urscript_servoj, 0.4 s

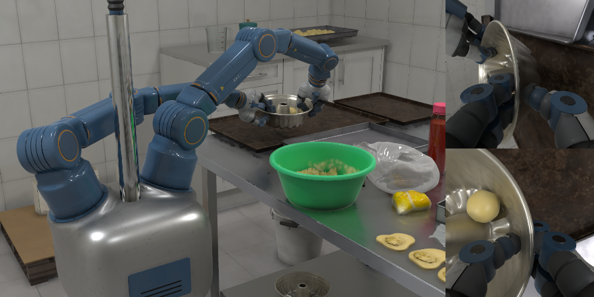R joints 74 32 -9 60 31 62 26, 227 -769 109, 45 -10 -89, -46 -87 -14, 0, tips 0 -9 114, 16 10 120, -15 7 118. L joints -48 101 73 45 -93 29 20, 240 -600 116, 2 -88 -48, -19 47 -86, 1, tips 0 14 115, 14 -10 119, -15 -8 118. Torso joints 94. Camera -1323 494 638, 82 -48 -32, -51 -86 -2
servoj([1.2931, 0.5504, -0.1533, 1.0461, 0.5397, 1.0778, 0.4578]) # right
rq_move(255) # right
set_thumb([0.000, -0.009, 0.114]) # right
set_index([0.016, 0.010, 0.120]) # right
set_middle([-0.015, 0.007, 0.118]) # right
servoj([-0.8435, 1.7674, 1.2694, 0.7793, -1.6222, 0.5044, 0.3490]) # left
rq_move(253) # left
set_thumb([0.000, 0.014, 0.115]) # left
set_index([0.014, -0.010, 0.119]) # left
set_middle([-0.015, -0.008, 0.118]) # left
set_torso([0.094])

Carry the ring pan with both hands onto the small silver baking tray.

servoj([1.4311, 0.4266, -0.1864, 1.2651, 0.6370, 0.9936, 0.4011]) # right
set_thumb([0.000, 0.005, 0.102]) # right
set_index([0.016, -0.007, 0.109]) # right
set_middle([-0.015, -0.007, 0.109]) # right
servoj([-0.8532, 1.8045, 1.3610, 0.8212, -1.4583, 0.5205, 0.0601]) # left
rq_move(255) # left
set_thumb([0.000, -0.002, 0.103]) # left
set_index([0.017, 0.006, 0.108]) # left
set_middle([-0.015, 0.005, 0.110]) # left
